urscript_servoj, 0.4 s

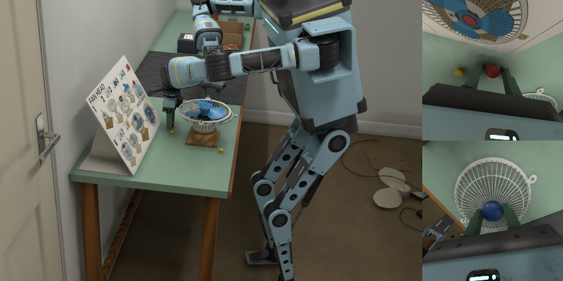R joints 106 39 -120 129 -114 68 -142, 316 -163 54, 0 -1 -100, 85 -53 0, 45. L joints 98 -7 -113 60 -89 66 52, 491 -66 14, 0 0 -100, -29 -96 0, 45. Torso joints 463. Base. Camera 733 1821 991, -19 -86 -48, -98 18 6
servoj([1.8538, 0.6838, -2.0999, 2.2587, -1.9814, 1.1797, -2.4863]) # right
rq_move(151) # right
servoj([1.7131, -0.1181, -1.9680, 1.0509, -1.5591, 1.1508, 0.9102]) # left
rq_move(150) # left
set_torso([0.463])
set_base([0.000, 0.000, 0.0000])

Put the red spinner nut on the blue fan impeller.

rq_move(174) # right
rq_move(236) # left
